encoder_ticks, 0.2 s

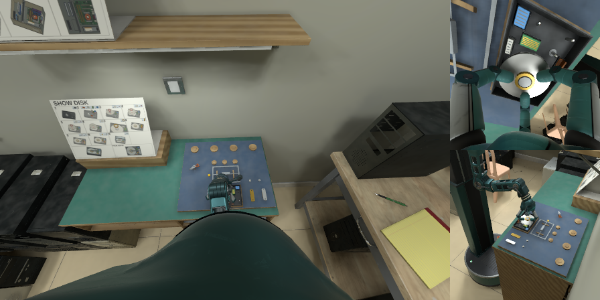R joints -14 -9 117 -8 -69 -168, 385 60 898, 0 0 -100, -100 -3 0, 42, tips 0 -29 136, 26 15 137, -26 15 136. Torso joints 788. Base. Head 7 54. Camera 102 9 1673, 58 7 -81, 12 -99 0
1889,1945,3384,1952,1264,142,42,0,-29,136,26,15,137,-26,15,136,788,0,0,2048,2127,2663

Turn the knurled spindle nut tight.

1889,1944,3384,1951,1265,143,40,0,-27,136,23,13,137,-23,13,136,788,0,0,2048,2127,2663
